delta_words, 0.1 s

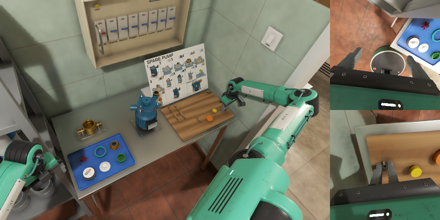R 463 973 837, 0 100 1, -79 0 -61, 14. L -352 791 286, 0 100 0, 63 0 78, 110. Base. Camera 996, 7 77 63, 100 -9 0

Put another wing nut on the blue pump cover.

R left 1 up 6 tipaway 0 close 14 L right 0
